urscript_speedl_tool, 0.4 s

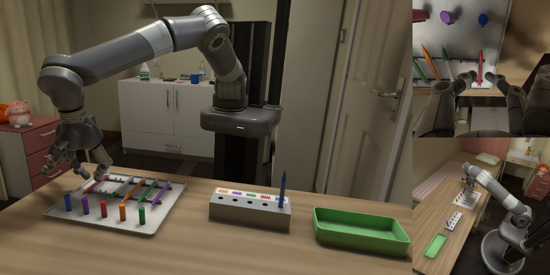R -313 347 693, 3 97 24, -97 -2 23, 15, tips 0 -21 176, 30 122 159, 0 18 178, -30 122 159. Camera 406, 1 32 95, 100 -2 0

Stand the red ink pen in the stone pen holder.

speedl(in_tool([0.000, -0.001, 0.005, 0.00, 0.00, 0.00]), a=5)
rq_move(228)
set_thumb([0.000, 0.000, 0.000])
set_index([0.000, 0.000, 0.000])
set_middle([0.000, 0.000, 0.000])
set_ring([0.000, 0.000, 0.000])
